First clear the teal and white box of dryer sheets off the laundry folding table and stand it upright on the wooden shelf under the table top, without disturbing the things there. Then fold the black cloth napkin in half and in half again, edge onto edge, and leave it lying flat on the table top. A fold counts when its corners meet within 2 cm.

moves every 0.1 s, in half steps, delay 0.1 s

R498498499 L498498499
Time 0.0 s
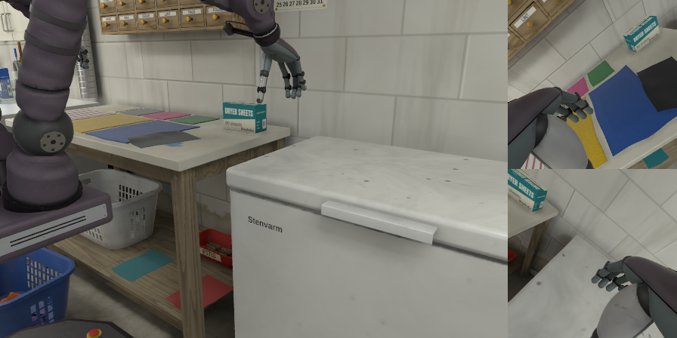C517 R509532511500600500562500578114t515476637i521609641m504609641r487610636l472611618e415459446 L327516622500600500438500422114t515524637i521391641m504391640r487390636l472389618e274458518

L512502506497498496500
L537506516496496491500
L567514532493494483500
L593518543491492478500
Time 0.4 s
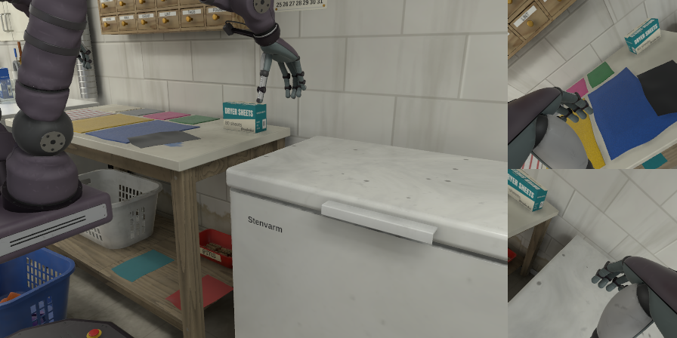C517 R509532510500600500562500578114t515476637i521609641m504609641r487610636l472611618e415459446 L333517624504600498439501421114t515524637i521391641m504391640r487390636l472389618e276458522

L609522551489490474500
L614522553488490471500
R499498497 L616524554488490471500
L616524554488490471500
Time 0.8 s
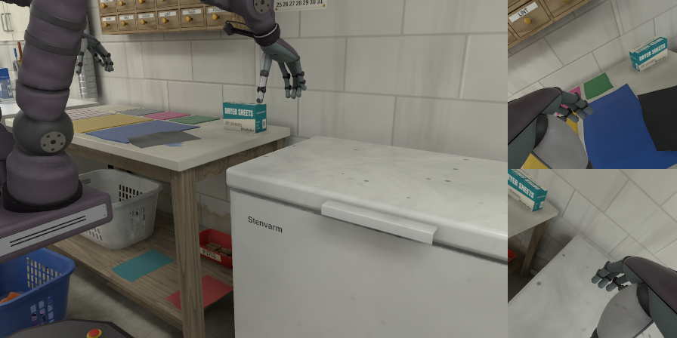C517 R509532511500600500562500578114t515476637i521609641m504609641r487610636l472611618e415459446 L350520631518598492443503418114t515524637i521391641m504391640r487390636l472389618e281457533

L619524553488488471500
L618524555489488470500
L619524553489488470500
L617524552489490470500
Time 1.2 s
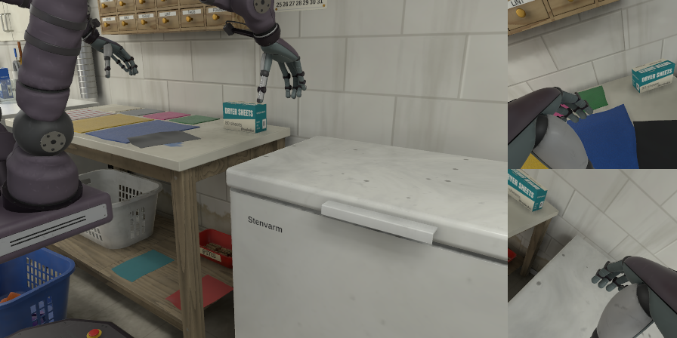C517 R509532511500600500562500578114t515476637i521609641m504609641r487610636l472611618e415459446 L372524641535593486450505414114t515524637i521391641m504391640r487390636l472389618e290459548

L617524552489490470500
L616526554489488470500
L616526554486488470500
L619526553486488470500
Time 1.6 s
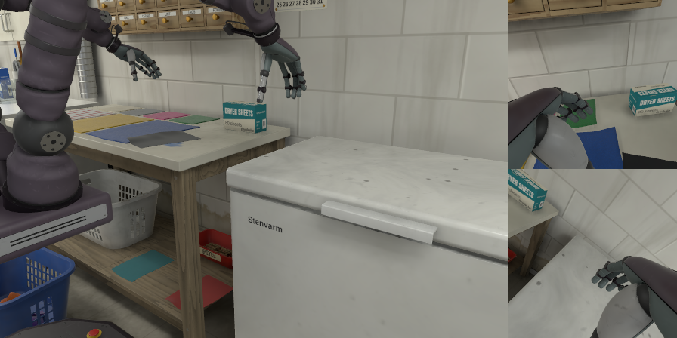C517 R509532510500600500562500578114t515476637i521609641m504609641r487610636l472611618e415459446 L396529651553583481457506410114t515524637i521391641m504391640r487390636l472389618e303466565

L619526553489488470500
L619526553489488470500
L617526552489488470500
L618526551488488471500
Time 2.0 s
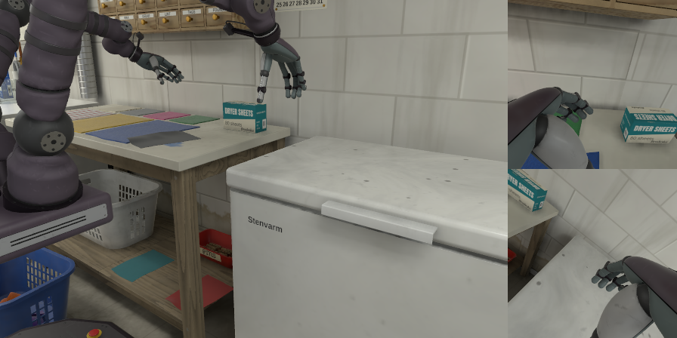C517 R509532510500600500562500578114t515476637i521609641m504609641r487610636l472611618e415459446 L415533659566572478463506407114t515524637i521391641m504391640r487390636l472389618e312472575

L617526552488488471500
L620526552489488470500
L620526552487488469500
L620528552487488469500
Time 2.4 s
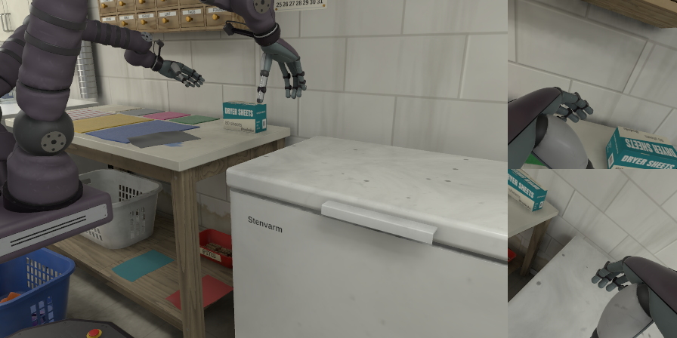C517 R509532510500600500562500578114t515476637i521609641m504609641r487610636l472611618e415459446 L439537669580556478471503404114t515524637i521391641m504391640r487390636l472389618e329490587

L612528545487488469500
L599528534489488470500
L591532519490490475500
L589538505
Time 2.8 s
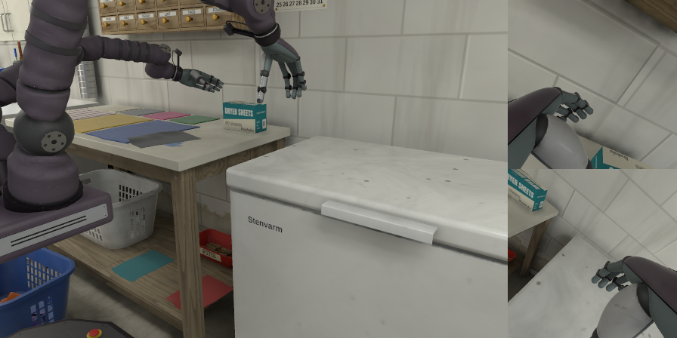C517 R509532511500600500562500578114t515476637i521609641m504609641r487610636l472611618e415459446 L458542676589540479477500403114t515524637i521391641m504391640r487390636l472389618e344507592

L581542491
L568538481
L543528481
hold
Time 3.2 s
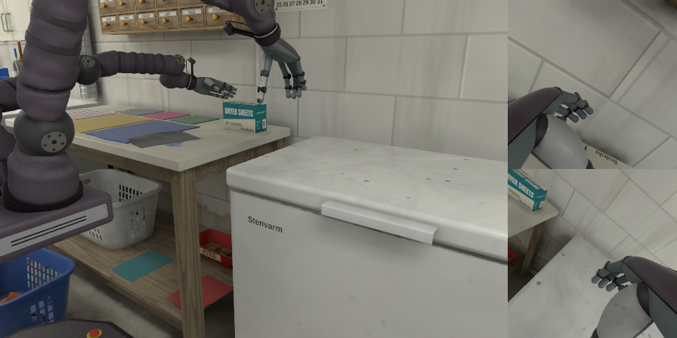C517 R509532510500600500562500578114t515476637i521609641m504609641r487610636l472611618e415459446 L470549674590538480478500402114t515524637i521391641m504391640r487390636l472389618e356519589

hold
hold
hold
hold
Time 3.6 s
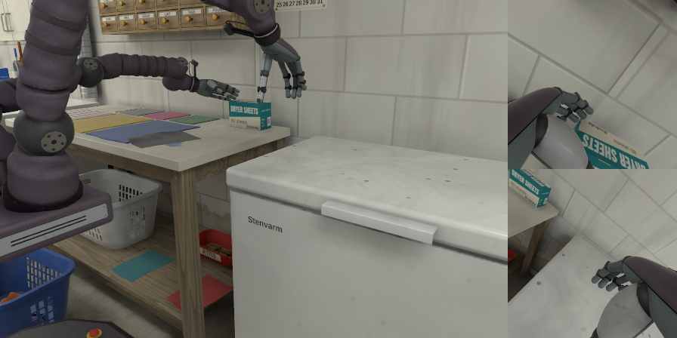C517 R509532510500600500562500578114t515476637i521609641m504609641r487610636l472611618e415459446 L471549673590538480478500402114t515524637i521391641m504391640r487390636l472389618e357519589

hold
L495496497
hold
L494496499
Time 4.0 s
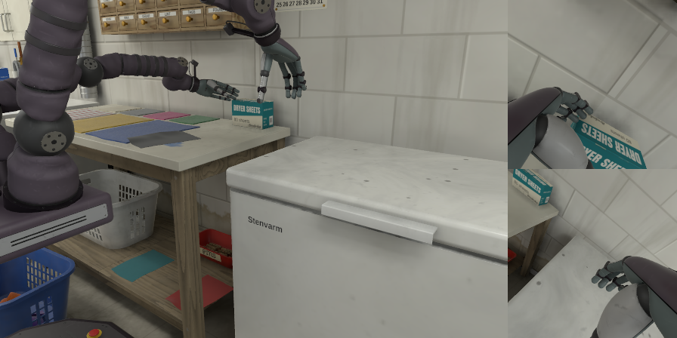C517 R509532510500600500562500578114t515476637i521609641m504609641r487610636l472611618e415459446 L471549673590538480478500402114t515524637i521391641m504391640r487390636l472389618e357519589

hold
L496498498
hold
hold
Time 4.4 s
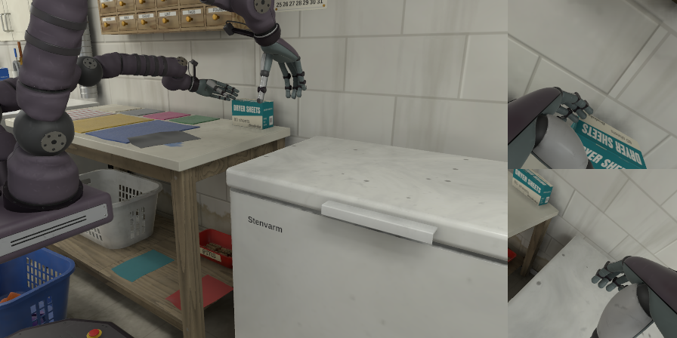C517 R509532510500600500562500578114t515476637i521609641m504609641r487610636l472611618e415459446 L471549673590538480478500402114t515524637i521391641m504391640r487390636l472389618e356519589

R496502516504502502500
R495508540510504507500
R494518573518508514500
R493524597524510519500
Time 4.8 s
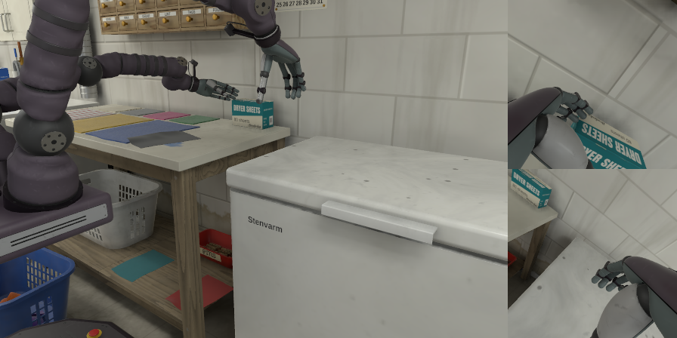C517 R509533515498600503563499577114t515476637i521609641m504609641r487610636l472611618e416460447 L471549673590538480479500402114t515524637i521391641m504391640r487390636l472389618e356519589

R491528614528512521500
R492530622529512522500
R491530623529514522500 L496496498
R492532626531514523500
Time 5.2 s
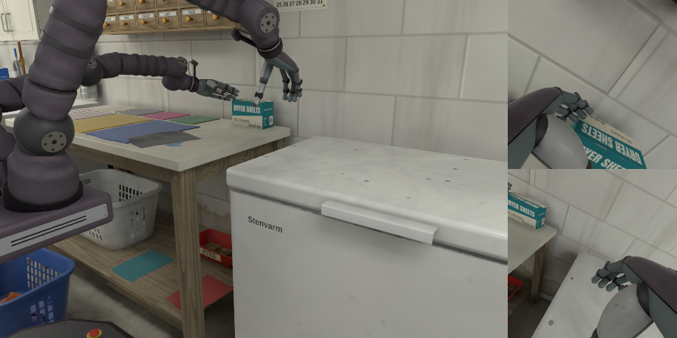C517 R507538535486597519569495572114t515476637i521609641m504609641r487610636l472611618e422462455 L471549673590538480479500402114t515524637i521391641m504391640r487390636l472389618e356519589

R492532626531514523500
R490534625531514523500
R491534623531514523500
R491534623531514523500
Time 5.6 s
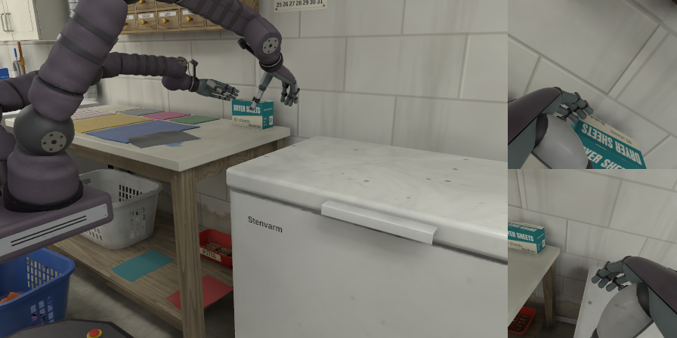C517 R506543558476589538575493565114t515476637i521609641m504609641r487610636l472611618e430467465 L471549673590538480479500402114t515524637i521391641m504391640r487390636l472389618e356518589

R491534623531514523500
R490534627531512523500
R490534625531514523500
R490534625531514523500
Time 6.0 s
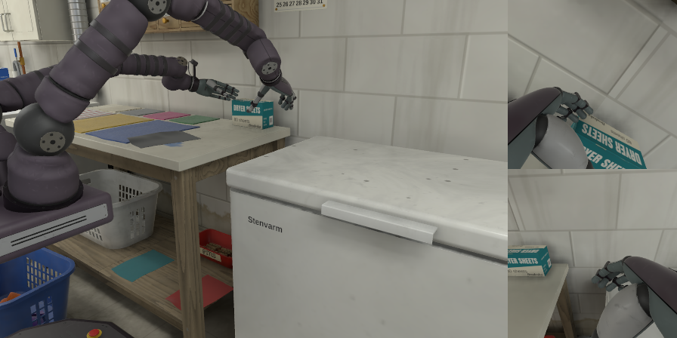C517 R504549580468577555581492558114t515476637i521609641m504609641r487610636l472611618e439474475 L471549673590538480479500402114t515524637i521391641m504391640r487390636l472389618e356518589

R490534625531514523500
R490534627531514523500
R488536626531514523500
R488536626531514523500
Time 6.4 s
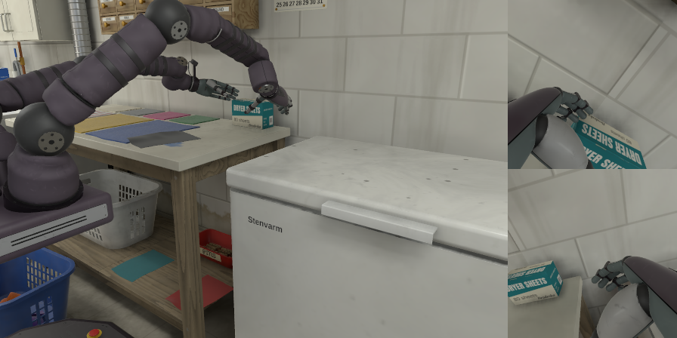C517 R503555606463559572587495550114t515476637i521609641m504609641r487610636l472611618e449490487 L471549673590538480479500402114t515524637i521391641m504391640r487390636l472389618e356518589

R489536620531514523500 L489506504499498497500
R490532609533514523500 L476518512500496496500
R491530594528514521500 L466534519499496493500
R492526581520510514500 L469544518499496493500
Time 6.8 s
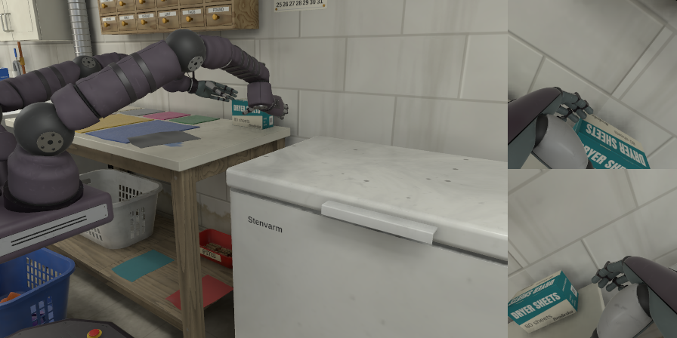C517 R501560624462542582590498543114t515476637i521609641m504609641r487610636l472611618e454502495 L469551675591536481480500402114t515524637i521391641m504391640r487390636l472389618e355518590

R492524577512506508500 L478550512
R491526576 L491552504
R491530576 L501554498
R489532575 L506554496
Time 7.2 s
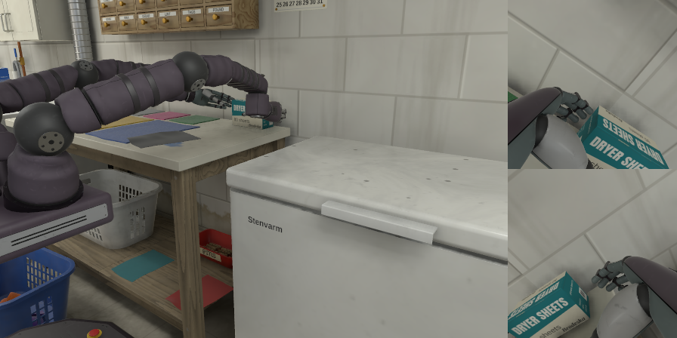C517 R500564638462534586592500540114t515476637i521609641m504609641r487610636l472611618e453515505 L466560677592534483481500402114t515524637i521391641m504391640r487390636l472389618e350522594

R490530569 L506550496
R489528562 L507548495
R492518543 L505536494
R493510523 L503520495
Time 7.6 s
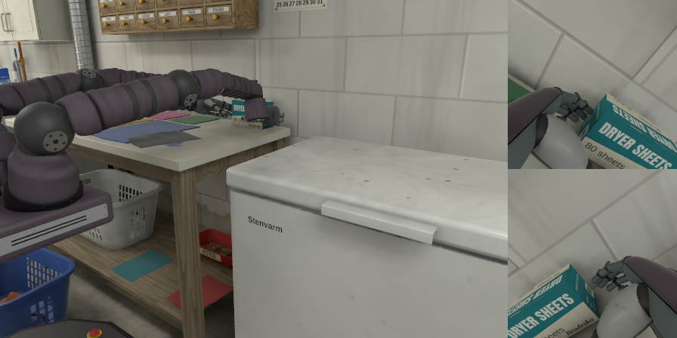C517 R499570650462534586592500540114t515476637i521609641m504609641r487610636l472611618e445527519 L468569677592534483481500402114t515524637i521391641m504391640r487390636l472389618e352529594

hold
R496498498
L497498496
hold
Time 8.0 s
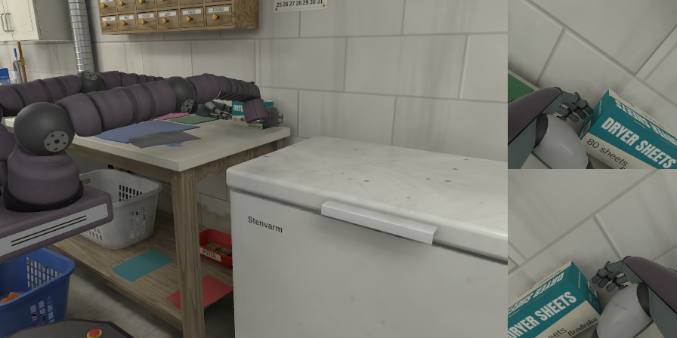C517 R499571652463534586592500540114t515476637i521609641m504609641r487610636l472611618e442531523 L468571677592534483481500402114t515524637i521391641m504391640r487390636l472389618e353531594

hold
hold
R496496494
R496496491 L498496495
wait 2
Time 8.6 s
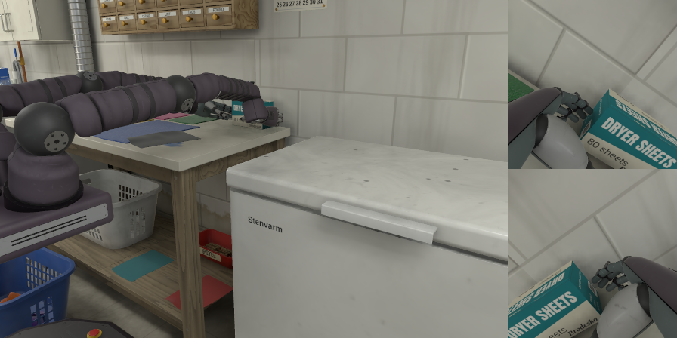C517 R499570652463534586592500540114t515476637i521609641m504609641r487610636l472611618e442530523 L468571677592534483481500402114t515524637i521391641m504391640r487390636l472389618e353531594

R497496496
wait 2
R492498503 L500496496
R487498509 L502496492
R483498512 L503496490
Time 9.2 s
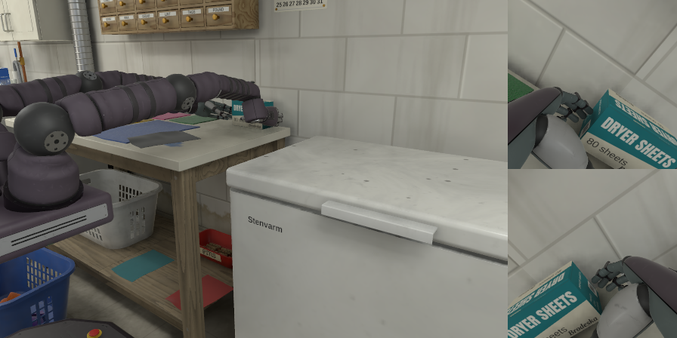C517 R498570652463534586592500540114t515476637i521609641m504609641r487610636l472611618e442530523 L468570677592534483481500402114t515524637i521391641m504391640r487390636l472389618e353531594

R485498508 L505498489
R487498504 L505498489
R488500501 L505498491
R490500497 L499500488
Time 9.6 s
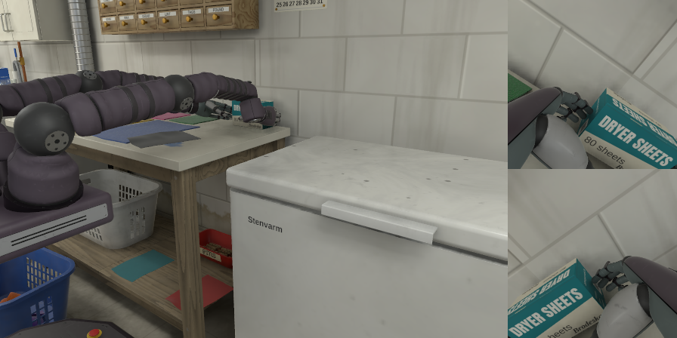C517 R496570654463534586592500540114t515476637i521609641m504609641r487610636l472611618e441530524 L469570675592534483482500402114t515524637i521390640m504391640r487390636l472389618e353530594

R491500491 L494500486
R487502482500498500500 L487500478
R484500474500496500500 L478500469500500500500i500502501
R480498465500494500500i500498501 L470498458
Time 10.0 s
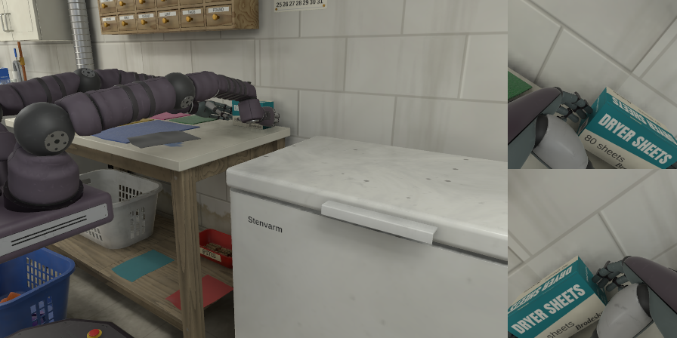C517 R495571653463534586592500540114t515476637i521611640m504609641r487610636l472611618e442528522 L469571674592534483482500402114t515524637i521389640m504391640r487390636l472389618e350528595

R477496461500492500500 L462498447i500503501
R477496457500488500500i500497501 L456498435
R478496455500484500500 L451498428i500503500
R480496456500482500500i500497500 L450498421
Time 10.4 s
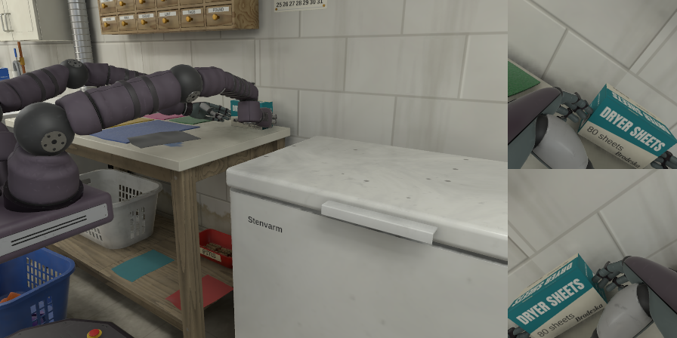C517 R492571647459534585590500543114t515475637i521611641m504609641r487610636l472611618e449523514 L463571666593534484483500402114t515524637i521390641m504391640r487390636l472389618e338520599

R479498458500482500500 L451498419
R481498461500482500500 L453498420
R483498467500480500500 L457498425
R485496472500482500500 L464498435
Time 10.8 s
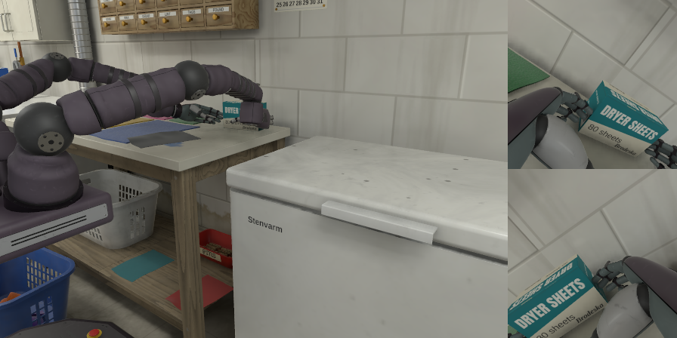C517 R488571640450534580585500553114t515476637i521610640m504609641r487610636l472611618e454520506 L454571651593534484483500401114t515524637i521391640m504391640r487390636l472389618e320514602

R487498478500484500500 L470498444i501502501
R490498484500488500500i501497501 L479498458
R492498489 L487498469
R495498493
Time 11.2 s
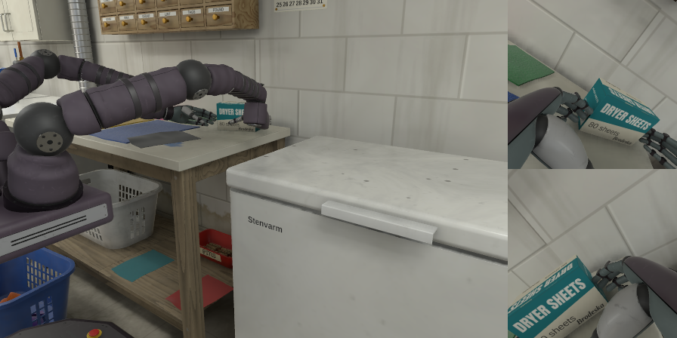C517 R486571636444534575580500560114t515476637i521610640m504609641r487610636l472611618e455520504 L448571642593534484483500402114t515524637i521391641m504391640r487390636l472389618e314512602

R496498496501496498500
L500498496i501501500
hold
hold
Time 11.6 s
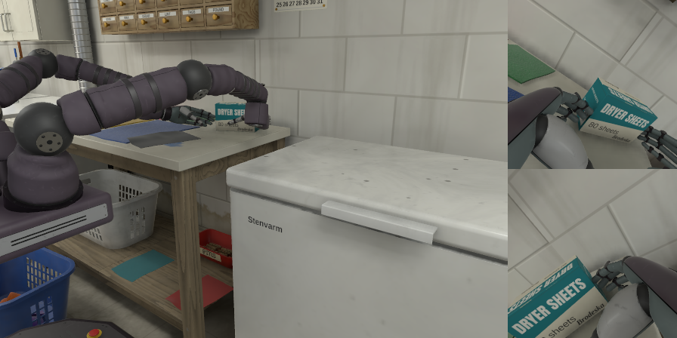C517 R485571635443535574579500561114t515476637i521610640m504609641r487610636l472611618e456520504 L448571641593534484482500402114t515524637i521391641m504391640r487390636l472389618e314512602

hold
R514492485 L493494514
R531484471i501496502 L486488531
R535474457497500496500 L489480553502504505500
R527468451493498492500i500501500 L499476569502506510500i500499500
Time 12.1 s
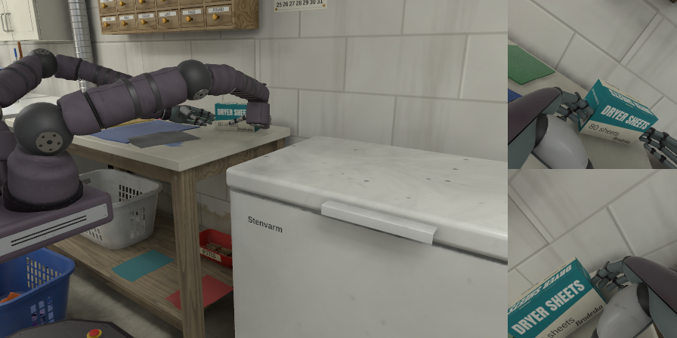C517 R487570634442535574579500561114t515476637i521607641m504609641r487610636l472611618e456520503 L447570643593534483482500402114t515524637i522392641m504391640r487390636l472389618e313512602

R508456444486494484500i499503499 L509466583504508513500i499499500
R496446437480490477500 L518460592504510515500
R485434427475488469500 L527460588504510515500
R481432423472486468500 L539462574504508515500
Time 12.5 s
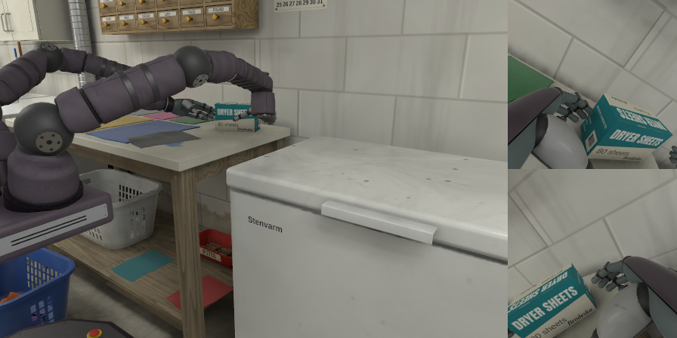C517 R490564624444544570577498563114t515475637i521609641m504609641r487610636l472611618e456509497 L448566656589540479477500403114t515525637i521391641m504391640r487390636l472389618e322507599

R481428419472486468500 L553474542504504511500
R480428420472486468500 L563484512
R481428419472488466500 L567494491
R478428419472488466500 L567500482
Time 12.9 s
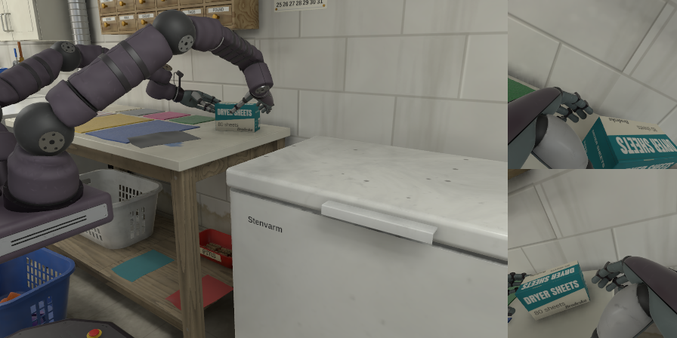C517 R487552609450567556571494570114t515475637i521609641m504609641r487610636l472611618e444486489 L458562665585547476473499404114t515525637i521391641m504391640r487390636l472389618e342508593

R478430419472486468500 L563502482
R477430421472486468500 L556500483
R477430421472486468500 L535500489
R475430420471486465500
